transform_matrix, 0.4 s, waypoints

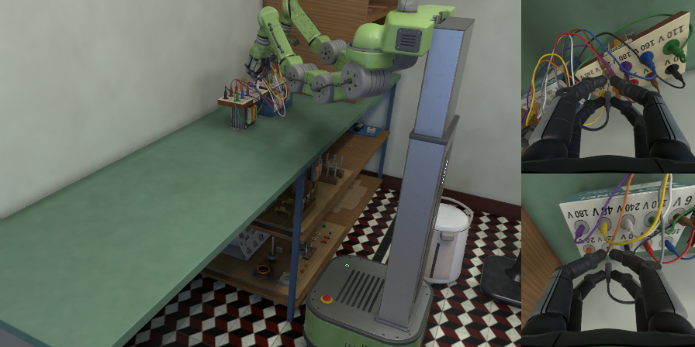R 692 -435 222, 29 -2 -96, 8 100 0, 3, tips 18 -10 146, 18 10 146, -18 10 147, -18 -10 147. L 638 -156 220, 26 -14 -96, 49 87 0, 3, tips 18 9 146, 18 -9 147, -18 -11 147, -18 10 147. Base. Camera -290 1592 742, 41 -80 -44, -88 -47 3
right matrix: -0.954 0.079 0.287 0.692 0.076 0.997 -0.024 -0.435 -0.288 -0.001 -0.957 0.222; gripper: 0.003; thumb: 0.018 -0.010 0.146; index: 0.018 0.010 0.146; middle: -0.018 0.010 0.147; ring: -0.018 -0.010 0.147
left matrix: -0.831 0.494 0.256 0.638 0.472 0.869 -0.145 -0.156 -0.294 0.001 -0.956 0.220; gripper: 0.003; thumb: 0.018 0.009 0.146; index: 0.018 -0.009 0.147; middle: -0.018 -0.011 0.147; ring: -0.018 0.010 0.147
base: 0.000 0.000 0.000

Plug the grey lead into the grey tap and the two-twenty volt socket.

right matrix: -0.950 0.080 0.300 0.693 0.073 0.997 -0.034 -0.436 -0.302 -0.011 -0.953 0.189; thumb: 0.018 -0.009 0.146; middle: -0.018 -0.024 0.125; ring: -0.018 0.024 0.124
left matrix: -0.826 0.494 0.272 0.640 0.477 0.869 -0.131 -0.155 -0.302 0.021 -0.953 0.185; thumb: 0.018 0.010 0.146; index: 0.018 -0.010 0.147; middle: -0.018 0.024 0.125; ring: -0.018 -0.024 0.126
